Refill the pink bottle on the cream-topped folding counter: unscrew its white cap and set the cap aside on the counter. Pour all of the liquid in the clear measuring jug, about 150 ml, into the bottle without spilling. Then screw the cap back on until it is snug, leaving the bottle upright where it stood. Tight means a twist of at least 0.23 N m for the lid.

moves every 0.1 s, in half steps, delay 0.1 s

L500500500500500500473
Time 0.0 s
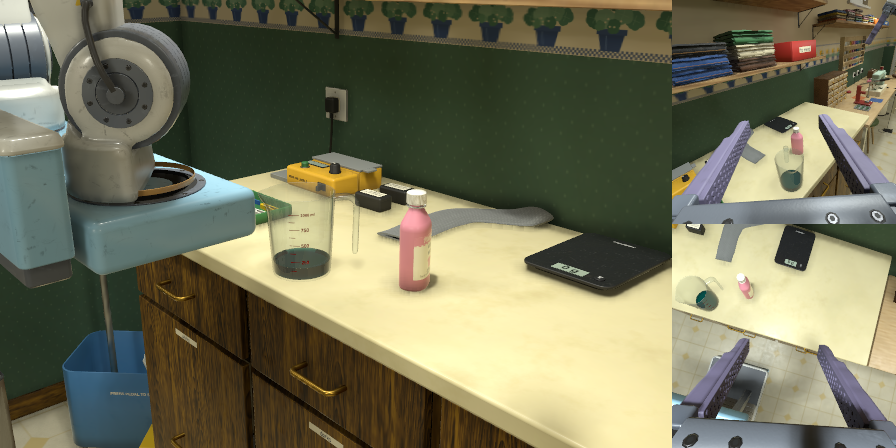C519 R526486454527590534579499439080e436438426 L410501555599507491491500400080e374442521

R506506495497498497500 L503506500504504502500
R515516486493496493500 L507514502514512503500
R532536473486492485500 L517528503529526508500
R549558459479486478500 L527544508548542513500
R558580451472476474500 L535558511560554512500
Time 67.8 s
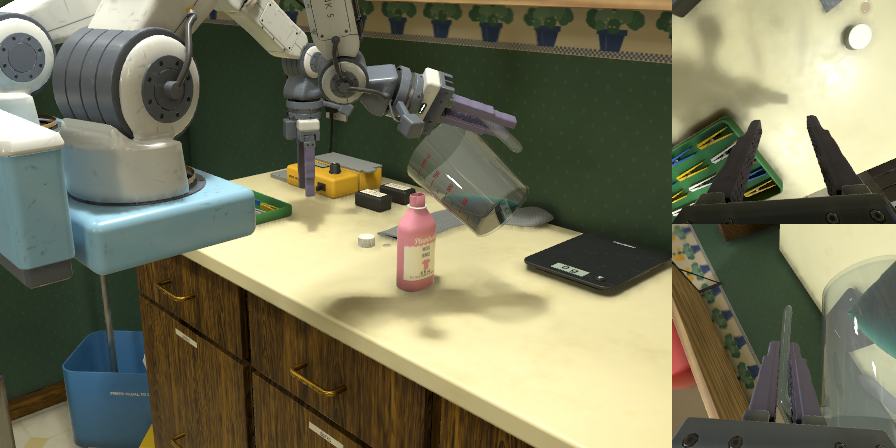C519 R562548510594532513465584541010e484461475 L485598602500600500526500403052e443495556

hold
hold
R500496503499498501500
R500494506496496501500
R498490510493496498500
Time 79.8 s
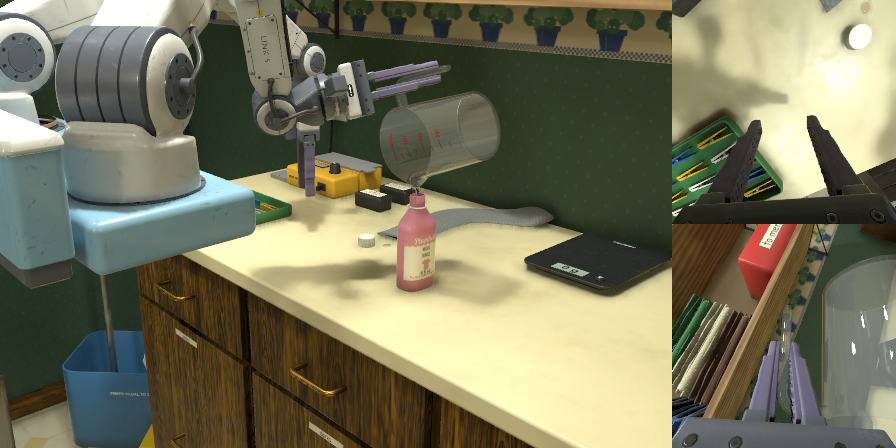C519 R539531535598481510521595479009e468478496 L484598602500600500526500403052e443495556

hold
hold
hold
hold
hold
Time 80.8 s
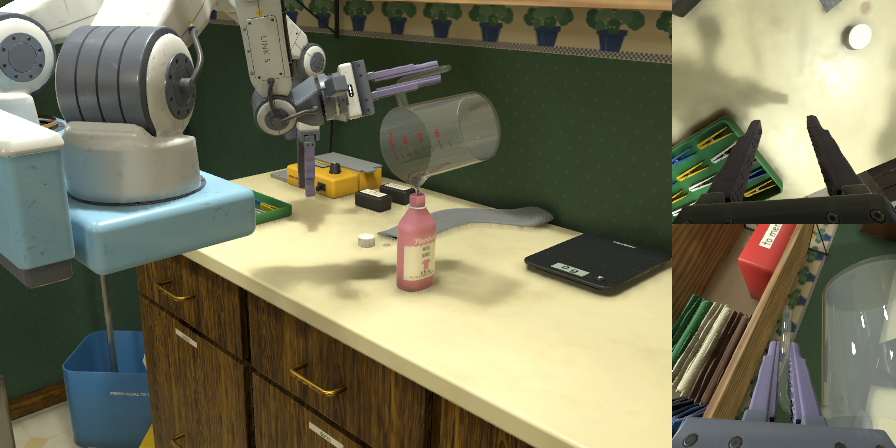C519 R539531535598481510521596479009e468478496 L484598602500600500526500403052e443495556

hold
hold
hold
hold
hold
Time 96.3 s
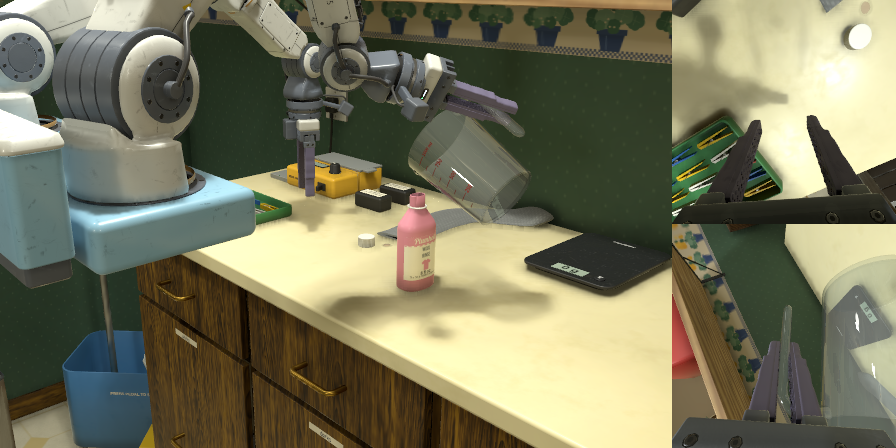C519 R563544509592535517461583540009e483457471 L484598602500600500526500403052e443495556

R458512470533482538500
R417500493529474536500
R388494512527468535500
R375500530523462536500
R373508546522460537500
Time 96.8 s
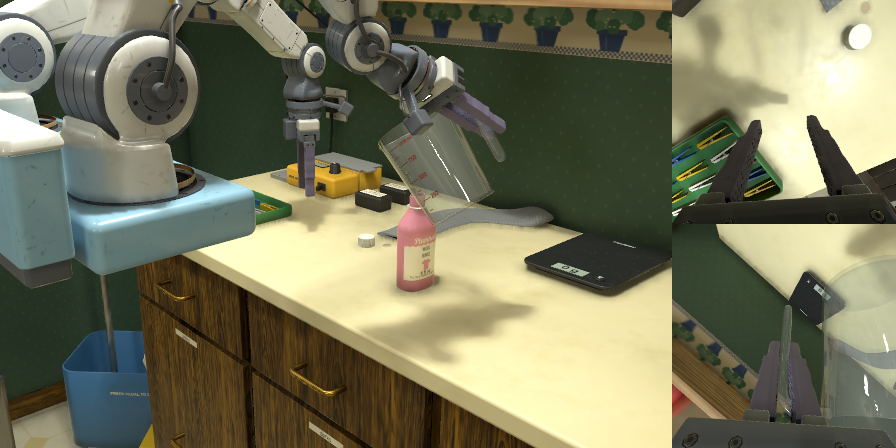C519 R553548504574553541433555550009e481448456 L484598602500600500526500403052e443495556

R381526560519460537500
R389540572517460536500
R403556581515462533500
R414566587512462533500
R427576591509464530500
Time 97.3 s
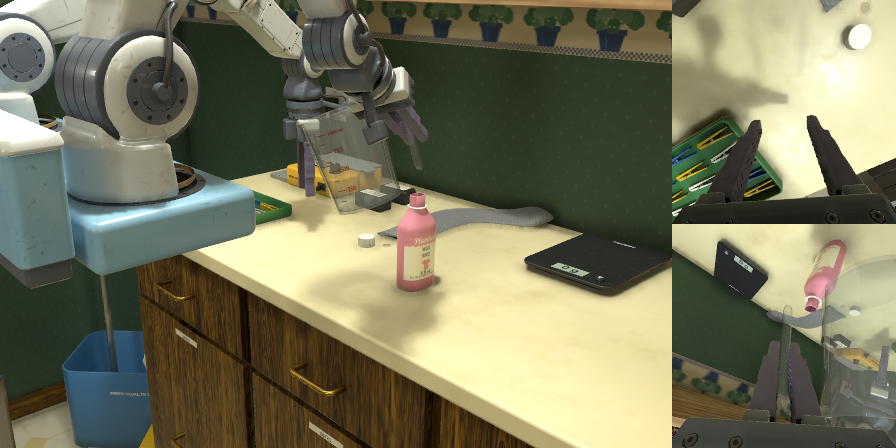C519 R527554517543562566410528533009e479447455 L484598602500600500526500403052e443495556

R435580591506468527500
R446586592505470523500
R453588591505472520500
R461590589504474519500
R465590588502476517500
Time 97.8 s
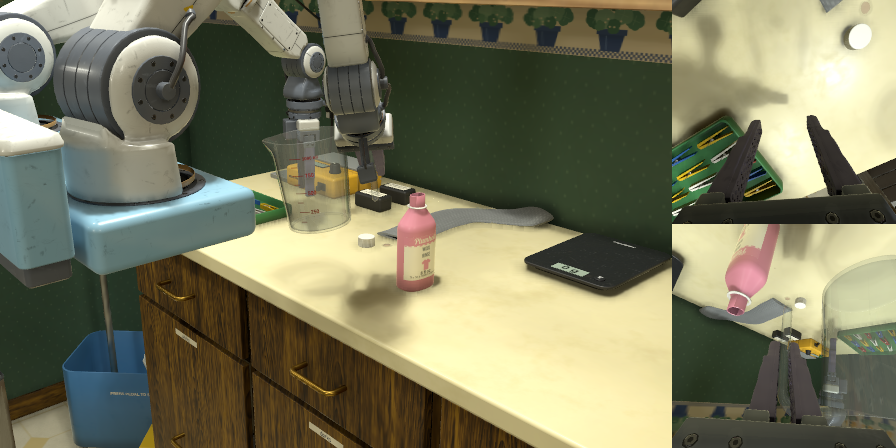C519 R514572536513564576401508510009e490462471 L484598602500600500526500403052e443495556

R471590585501478516500
R475588578501480513500
R481580565500484508500
R487568548501488504500
R493552528
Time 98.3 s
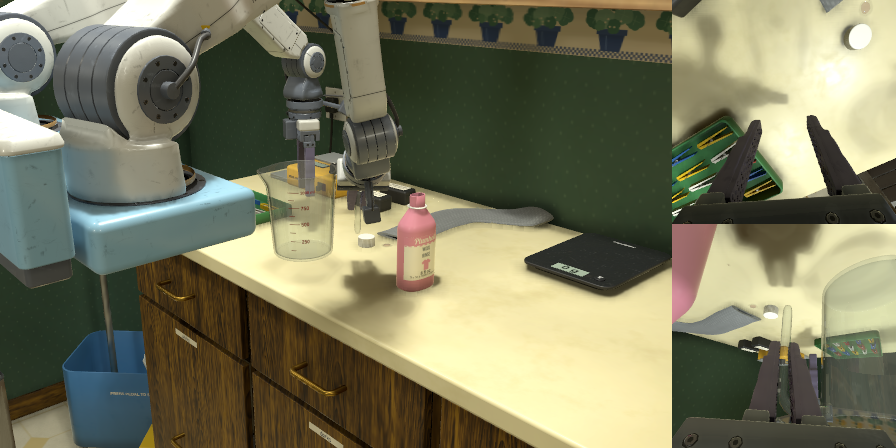C519 R508592554493564577400497494009e496482485 L485598602500600500526500403052e443495556

R497540511
R498526504
R499518501
R499508501500500503500
R499504499
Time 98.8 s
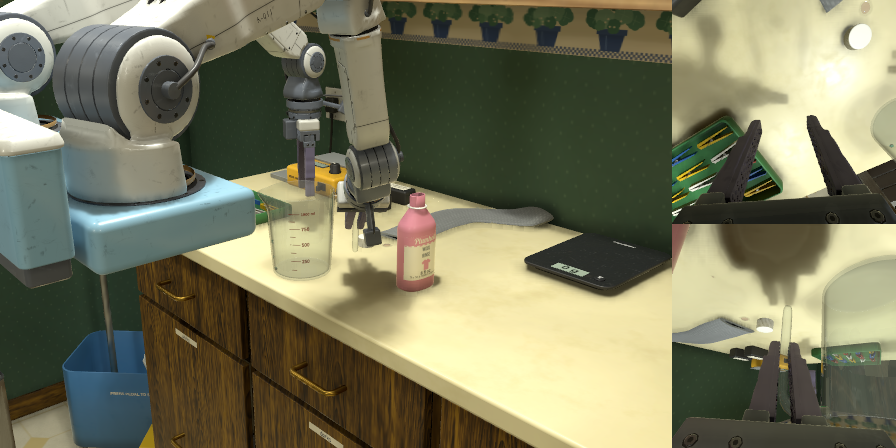C519 R507601558491563577400497491009e497491489 L484598602500600500526500403052e443495556

hold
hold
hold
hold
hold
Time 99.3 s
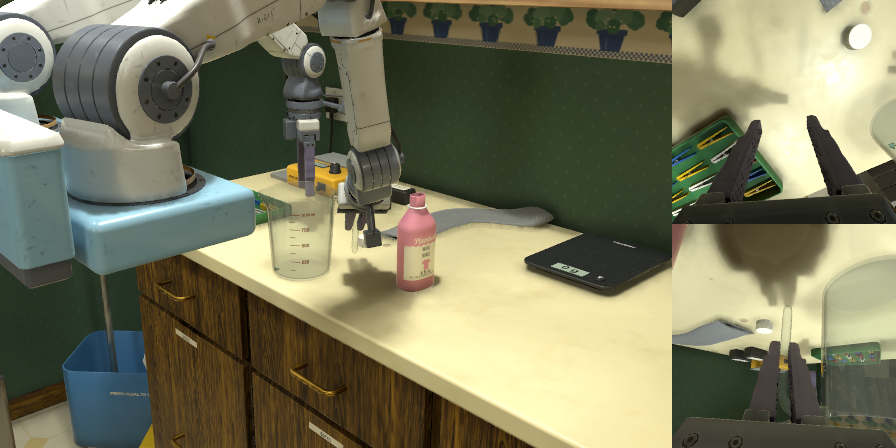C519 R507601558490563577400495491009e498492489 L484598602500600500526500403052e443495556

hold
hold
hold
hold
hold
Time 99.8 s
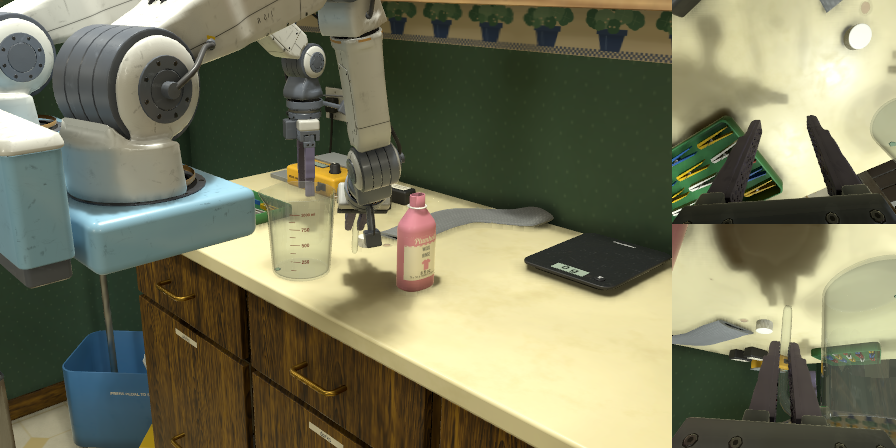C519 R507601558490563577400495491009e498492489 L484598602500600500526500403052e443495556

hold
R499502499500500500524
hold
hold
hold
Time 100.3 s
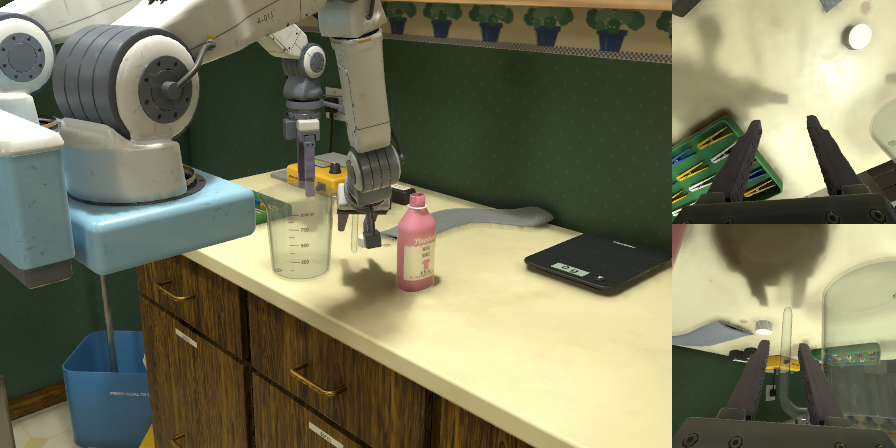C519 R507602558490563577400495491033e498492489 L484598602500600500526500403052e443495556

hold
hold
R502494496
R502488487
R505474470
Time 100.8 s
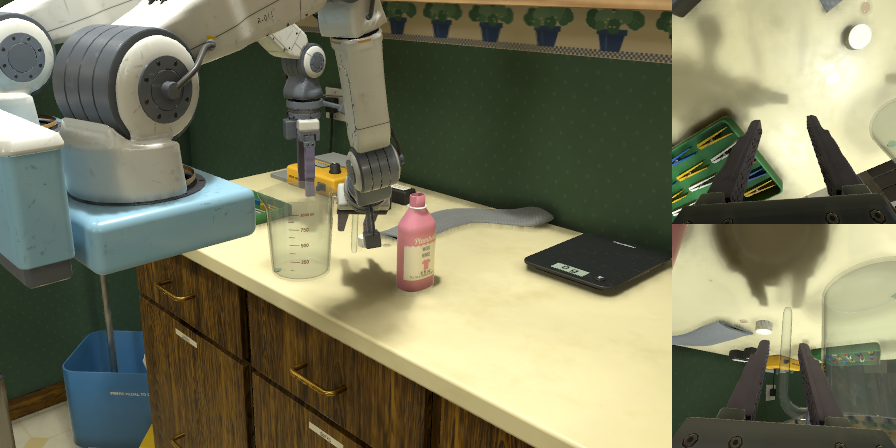C519 R507601558490563577400495491033e498492489 L484598602500600500526500403052e443495556

R507462452
R509448439
R508442429
R506442428500508503500 L503500497
R506448431501520507500 L509502492
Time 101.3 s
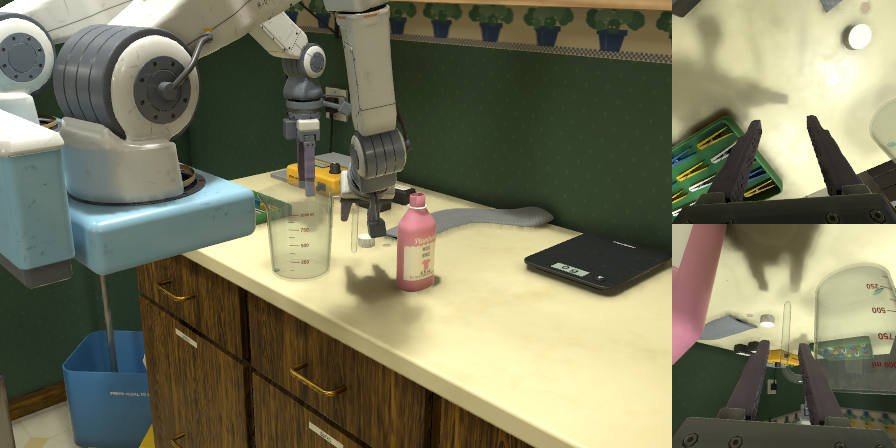C519 R508593547491563577400495492033e500482482 L484598602500600500526500403052e443495556

R500460439502536514500 L522506482
R496476446504554519500 L533510474
R494492450505566520500 L545512466
R499508449504570516500 L552516459
R509520448504570507500 L557516455
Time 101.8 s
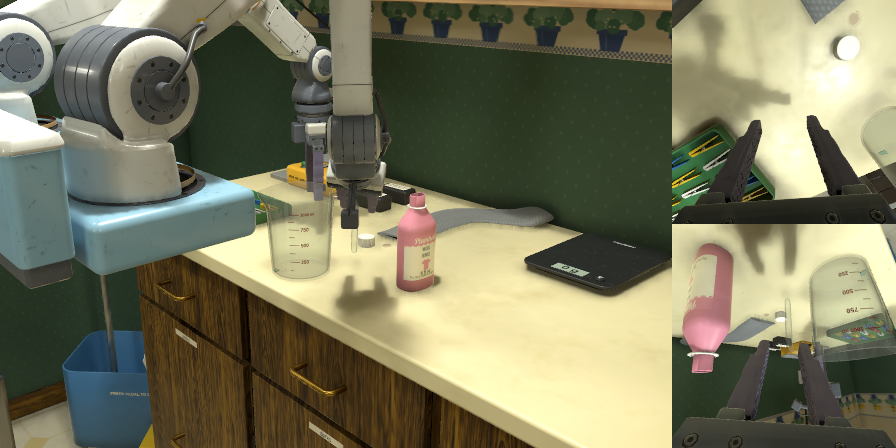C519 R508584534508561579404485522033e497472477 L490599598500600500526500403052e446497554

R516528447503568497500 L558516454
R524530450503564483540 L557516455
R530526456502556470540 L555516454
R535522467501548463532 L555516456
R539518486500536465500 L552514459
